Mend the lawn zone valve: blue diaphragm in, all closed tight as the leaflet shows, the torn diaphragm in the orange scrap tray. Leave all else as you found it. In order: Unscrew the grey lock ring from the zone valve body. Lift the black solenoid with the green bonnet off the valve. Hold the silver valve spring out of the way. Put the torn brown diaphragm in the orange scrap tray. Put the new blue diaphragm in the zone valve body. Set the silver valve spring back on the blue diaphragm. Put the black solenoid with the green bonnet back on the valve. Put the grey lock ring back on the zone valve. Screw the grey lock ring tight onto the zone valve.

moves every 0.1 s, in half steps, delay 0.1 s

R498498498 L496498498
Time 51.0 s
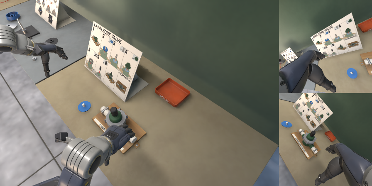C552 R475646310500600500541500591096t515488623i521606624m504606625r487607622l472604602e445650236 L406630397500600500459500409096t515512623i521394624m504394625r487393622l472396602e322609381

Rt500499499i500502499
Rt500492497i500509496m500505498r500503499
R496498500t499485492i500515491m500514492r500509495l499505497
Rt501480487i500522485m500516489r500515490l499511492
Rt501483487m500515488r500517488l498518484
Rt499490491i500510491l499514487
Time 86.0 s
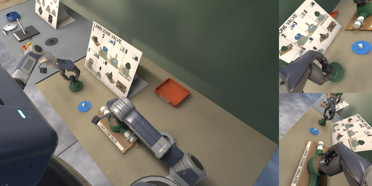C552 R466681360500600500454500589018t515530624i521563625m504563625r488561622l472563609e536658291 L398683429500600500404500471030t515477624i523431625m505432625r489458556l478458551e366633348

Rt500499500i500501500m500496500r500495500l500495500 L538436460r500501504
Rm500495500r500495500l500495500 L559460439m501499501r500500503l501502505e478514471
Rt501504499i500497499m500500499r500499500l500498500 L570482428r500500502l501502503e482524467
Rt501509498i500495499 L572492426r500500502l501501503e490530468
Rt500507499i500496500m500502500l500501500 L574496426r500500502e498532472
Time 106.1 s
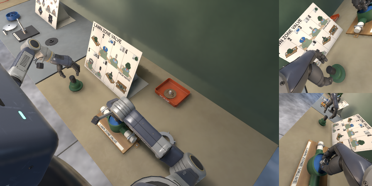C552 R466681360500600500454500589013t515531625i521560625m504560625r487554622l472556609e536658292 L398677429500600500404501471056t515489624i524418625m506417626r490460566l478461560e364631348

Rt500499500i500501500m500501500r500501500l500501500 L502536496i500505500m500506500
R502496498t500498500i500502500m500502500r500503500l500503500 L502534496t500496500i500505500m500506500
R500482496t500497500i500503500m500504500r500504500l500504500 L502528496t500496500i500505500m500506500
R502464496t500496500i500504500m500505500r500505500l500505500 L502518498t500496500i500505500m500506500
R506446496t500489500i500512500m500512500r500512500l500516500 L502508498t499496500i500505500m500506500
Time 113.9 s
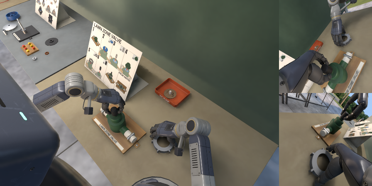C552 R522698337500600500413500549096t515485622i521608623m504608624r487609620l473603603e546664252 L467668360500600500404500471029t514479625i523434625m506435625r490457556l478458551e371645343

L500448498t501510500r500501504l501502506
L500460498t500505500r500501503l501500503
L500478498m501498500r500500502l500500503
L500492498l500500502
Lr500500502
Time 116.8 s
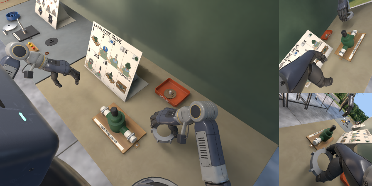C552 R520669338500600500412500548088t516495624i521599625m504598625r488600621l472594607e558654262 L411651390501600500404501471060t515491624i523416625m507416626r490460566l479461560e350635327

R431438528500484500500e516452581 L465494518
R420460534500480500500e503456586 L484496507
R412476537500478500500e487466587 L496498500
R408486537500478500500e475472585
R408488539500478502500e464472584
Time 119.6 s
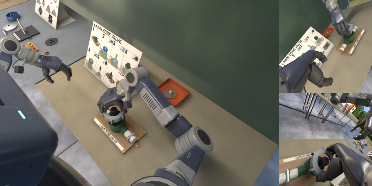C552 R466668361500600500400500505088t515495624i521599625m504599625r487600621l472594607e541640307 L403650394500600500404500471060t515491624i523416625m507416626r490460566l479461560e349633327

R504534492
R504538492
R502534494e502510492
R502530498
R502524498500504500500
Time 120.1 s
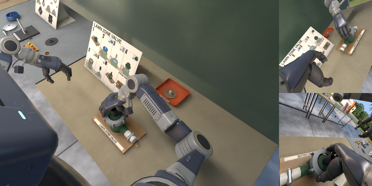C552 R467677360500600500400500505088t515495624i521599625m504599625r486600621l472594607e541643305 L403650394500600500404500471060t515491624i523416625m507416626r490460566l479461560e349633327

R502512498500524500500
R502504496500546500500
R500500496500566500500
R502498496500580500500
R502498496500586500500
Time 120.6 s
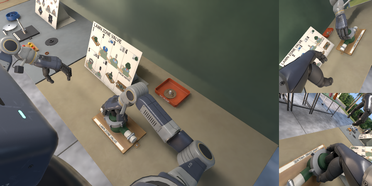C552 R467680360500600500407500536088t514495624i521599625m504599625r486601621l472594607e542648298 L403650395500600500404500471060t515491624i523416625m507416626r490460566l479461560e349633327

R500498496500582500500
R500496496502552500500
hold
hold
R500496498500500500500t502536500r501492501
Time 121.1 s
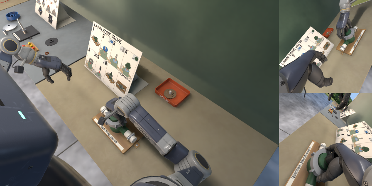C552 R467680360500600500439500579088t513495624i521599625m504599625r486601621l472594607e540655293 L403650395500600500404500471060t515491624i523416625m507416626r490460566l479461560e349633327

hold
Rt502528501i499484502m501492500r501494501
Rt500509501i500495501m500497500r500498500
Rt500499500i500501500m500501500r499501500l500501500
R502496496t500498500i500502500m500502500r499502500l500502499
R502494496502500500500t500498500i500500501m500504500r500503500l500503499
R502492496510500507500t500498500i500504500m500504500r500505500l500505498e507508482
R502492496519500515500t501494498i500506498m500507499r501506499l500507496
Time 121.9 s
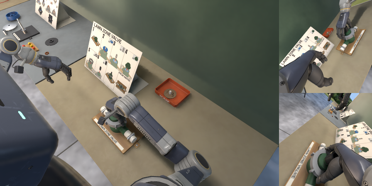C552 R466679360499600502439498579095t513492624i521602625m504602625r486604621l472596607e540655293 L403650394500600500404500471060t515491624i523416625m507416626r490460566l479461560e349633327

R500492494523500517500l500506497
R494492492523500517500t502496499r501502500l500505497
R487490491523500517500m500501500
R481490487521500517500l499505497
R467494488513500509500l499504498
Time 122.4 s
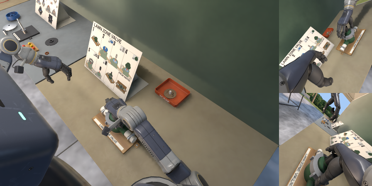C552 R464677360483596522442472576096t515485622i521604625m504608624r487609621l473601604e539663278 L403650394500600500404500471060t515491624i523416625m507416626r490460566l479461560e349633327

R456498492
R442500505t500503501l500503498
R437500519l500502499
R446500537t500506502
R459500550502500502500t499507502
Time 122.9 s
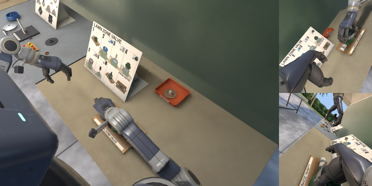C552 R451676360481595525442469575096t516482621i521604625m504608625r487609621l472604602e533665282 L403650394500600500404500471060t515491624i523416625m507416626r490460566l479461560e349633328

R477500561t498507502e495468560
R498500566502498500500t497506502e503464554
R522498565t496504501e508468538
R539498558t494502501e515474523
R554500543t494500500e525482509
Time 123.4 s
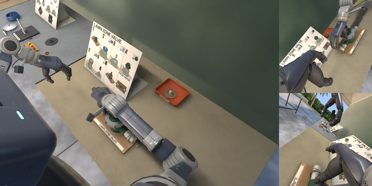C552 R447676378480595525442468575096t518490624i521604625m504608625r487609621l472606601e531657297 L403650395500600500404500471060t515491624i523416625m507416626r490460566l479461560e349633328

R566500528t494499499e532488494
R572500506t495497499e537496480
R573500488500498500500t496495498
R562500467t498494498
R551500449500498500500t499493497
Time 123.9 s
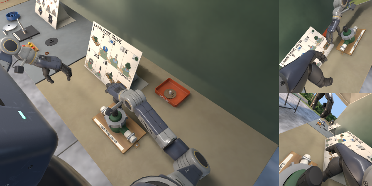C552 R464677383480595525442468574096t513491624i521604625m504608625r487609621l472606601e539655294 L403650395500600500404500471060t515491624i523416625m507416626r490460566l479461560e349633327

R535500436t500493497
R516502429t502493497
R494500430t501494498
R474500433t502496498e488522461
R457500444t504496498e481518477
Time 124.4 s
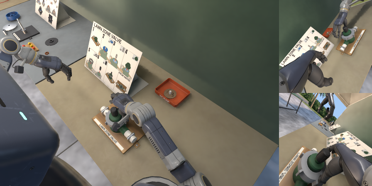C552 R469677366480594526441467574096t510484621i521604625m504608625r487609621l472606601e542662277 L403650394500600500404500471060t515491624i523416625m507416626r490460566l479461560e349633327

R444500459500498500500t506497499
R435500477t507498499
R432500496t505500500
R437500517t505502501
R444500535500500500500
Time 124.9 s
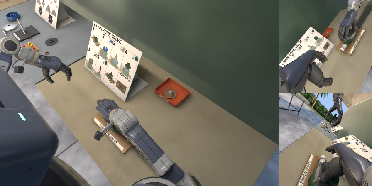C552 R453677359480595525440468573096t515478617i521604625m504608625r487609621l472606601e535665278 L403650394500600500404500471060t515491624i523416625m507416626r490460566l479461560e349633327

R459500550
R475500561t499503500
R498498566502500502500t497503500
R520498567t494504500
R541500560502498500500t491502501e522470529
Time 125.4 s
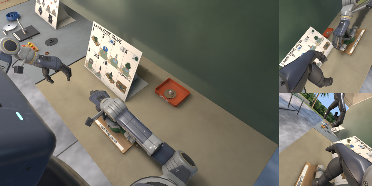C552 R445677374479595524440468574096t524483619i521604625m504608625r487609621l472606601e530659294 L402650394500600500404500471060t515491624i523416625m507416626r490460566l479461560e349633327

R559500547t490498500e531474514
R574502528t488494498e536484494
R579502508t489490497
R575504482t493489496
R566502462t497489496
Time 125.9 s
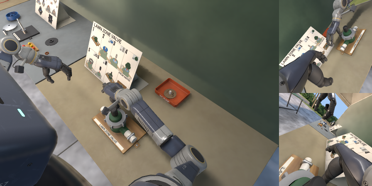C552 R458677384479595525440468573096t512489622i521604625m504608625r487609621l472606601e537654296 L403650395500600500404500471060t515491624i523416625m507416626r490460566l479461560e349633327

R551500449500498500500t500491497
R537500440t502494498i500503499
R516502431t503496498e511524441
R496500428t504500500
R476500433t505502501
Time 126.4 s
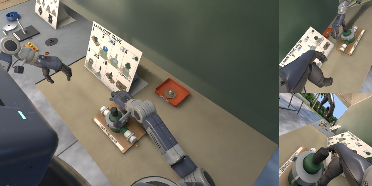C552 R470678371479594525439467572096t509479619i521606624m504608625r487609621l472606601e543660280 L403650394500600500404500471060t515491624i523416625m507416626r490460566l479461560e349633327

R459500444500498500500
R444500459t504499500
R435500475
R432500498t504499500
R435500516
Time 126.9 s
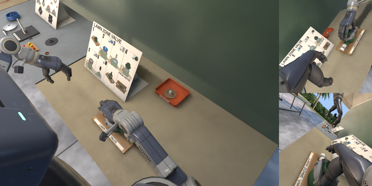C552 R456678358479595525438467572096t513479619i521607624m504608625r487609621l472606601e536666275 L403650394500600500404500471060t515491624i523416625m507416626r490460566l479461560e349633327

R446500535500500500500t503502501
R459500550t502503501
R477498563t500504502
R493498564502498502500t497505502e501466554
R504498542t494505502
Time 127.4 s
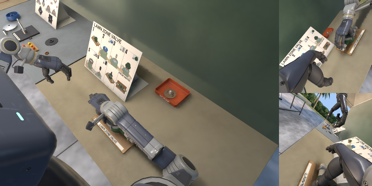C552 R444679371479595524438468572096t522480620i521607624m504608625r487609621l472606601e530661291 L402650394500600500404500471060t515491624i523416625m507416626r490460566l479461560e349633327

Rt491504501
Rt491502500
Rt491502500
hold
Rt493500499
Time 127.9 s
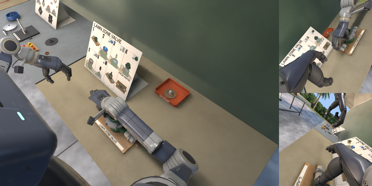C552 R444678374478595524438467572096t517488623i521607624m504608625r487609621l472606601e531658295 L403650394500600500404500471060t515491624i523416625m507416626r490460566l479461560e349633327

Rt494499499
hold
Rt495498499
R510500503
R523500525t496498499
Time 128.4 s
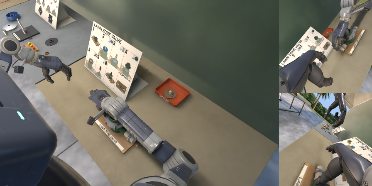C552 R444678374478594524438467572096t514489623i521607624m504608625r487609621l472606601e531658295 L403650394500600500404500471060t515491624i523416625m507416626r490460566l479461560e349633328

R540500544
R558500543t496496499
R570500528t495496499
R574502504t496495498
R573500484t499495498e540502466
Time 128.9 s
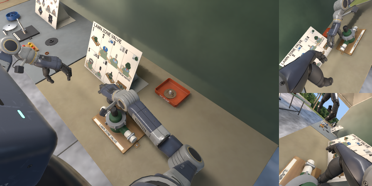C552 R456679384478595524438467571096t512489623i521607624m504608625r487609621l472606601e535654297 L403650395500600500404500471060t515491624i523416625m507416626r490460566l479461560e349633328

R562500465500498500500t501495498
R549500451t500495498
R533500444t500495498
R519500447
R506500456500498498500t500496499
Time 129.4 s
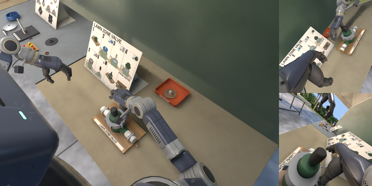C552 R469679375478594525438467571096t510487622i521607624m504608625r487609621l472606601e543658284 L403650394500600500404500471060t515491624i523416625m507416626r490460566l479461560e349633327

R502500466t500497499
R515500479t500498500
R523500485t501500500
R510498471t504501501e507504478
R490498458498498498500t505502501
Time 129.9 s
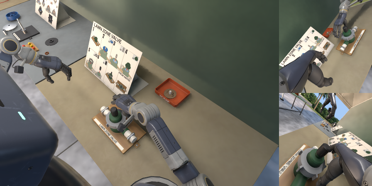C552 R473679366479595525437467570096t510484621i521607624m504608625r487609621l472606601e544661276 L403650395500600500404500471060t515491624i523416625m507416626r490460566l479461560e349633327

R478502469490498493500
R473506485481500485500
R467508488477498479500
R473508489479498477500
R488504497481500479500i501499500
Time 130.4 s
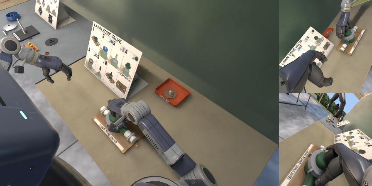C552 R467680361490599510433485573096t515486622i521608623m504608625r487609621l472606601e543659283 L403650395500600500404500471060t515491624i523416625m507416626r490460566l479461560e349633327

R496502498483500483500
R500500500489500491500
Ri500503499
hold
hold
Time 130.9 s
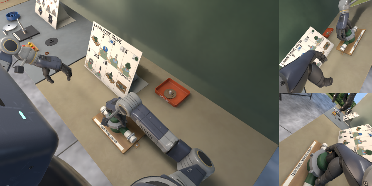C552 R467681360500600500433500574096t515486622i521604625m504608625r487609621l472606601e542653294 L403650395500600500404500471060t515491624i523416625m507416626r490460566l479461560e349633327

R502500496t500505502i500494501m500495501r500494501l500495503
Rt500511503i500487502m500488501r500487501l500490505
Rt500511502i500490501
R500500498i499500500m500495500r500501500l500498501
R502500496t500507502i499496501m500500499r501499500l500498501
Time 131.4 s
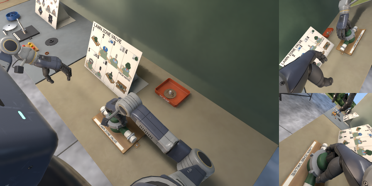C552 R467681360500600500433500574091t515492624i522599625m504599625r487601621l472597606e542653293 L403650395500600500404500471060t515491624i523416625m507416626r490460566l479461560e349633327

R502498496500504500500t501521503i499489502m500497500r501497501
R502498498500518500500t502533502i500481502m500492500
R502500498500532500500t502537501i499479502m500490501r500494501
R500500498500540500500i499478502m500490501l500499501
R500500498500542500500t502535500
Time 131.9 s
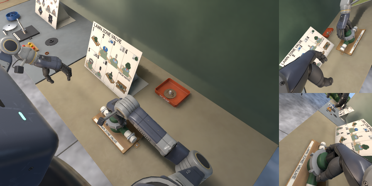C552 R467681360500600500443500582088t515496625i522599625m504599625r487602622l472595607e540655292 L403650394500600500404500471060t515491624i523416625m507416626r490460566l479461560e349633327

R500500498500536500500
R500500498500528500500
R500500498500524500500e490500507
R500500498500520498500
R500500498500518498500
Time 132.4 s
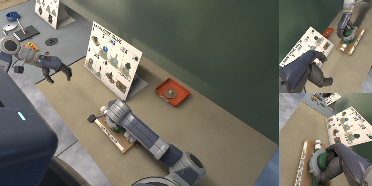C552 R467681360499600500471500596088t514495625i521599625m504598625r487602622l472593608e536657293 L403650394500600500404500471060t515491624i523416625m507416626r490460566l479461560e349633327

R500500498500518500500
R500500498500518500500
R500500498500518500500
R500500498500518500500
R500500498500520500500
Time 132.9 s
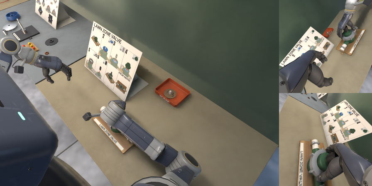C552 R467681360500600500487500599088t514495625i521599625m504598625r487602622l472593608e533658294 L403650394500600500404500471060t515491624i523416625m507416626r490460566l479461560e349633327

R500500498500520500500
R502500498500518500500
R502500498500518500500
R502500498500520500500t506535500
R502500498500516500500
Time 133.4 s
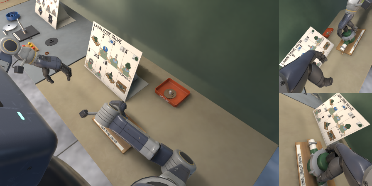C552 R467681360500600501506499600088t511495624i522598625m504599626r487602621l472593608e529659295 L403650394500600500404500471060t515491624i523416625m507416626r490460566l479461560e349633327

R502500498500510500500t509535501r500494501
R502500498500508500500
R502500498498510500500
R502500498498510500500t511536501i497480501
R502500498500510500500
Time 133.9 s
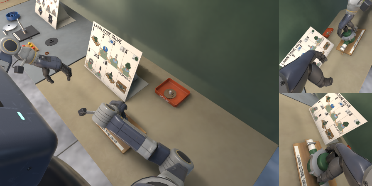C552 R467681360500600501512500599088t511495624i523598626m505599626r487602621l472593608e527659296 L403650394500600500404500471060t515491624i523416625m507416626r490460566l479461560e349633327

R500498498500500500500
Rt513536501m498490500
hold
hold
hold
R500498498500502500500t509527502i497485502m499493500r501496501
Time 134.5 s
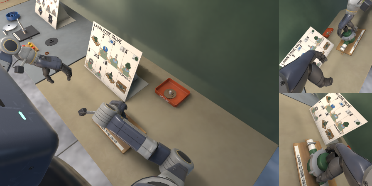C552 R467681360500600500511500599088t513495624i522598625m504598625r487601622l472593608e527659296 L403650394500600500404500471060t515491624i523416625m507416626r490460566l479461560e349633327

R500496498500500500500t503509502i499495501m500498500r500499500l500501500
Rt500499500i500501500m500501500r500501500
R500494498t500498500i501502500m500502500r500502500l500502499
R500480496t500498500i500503500m500503500r500503500l500503499
R502462496t500497499i500503500m500505500r500505500l500504498
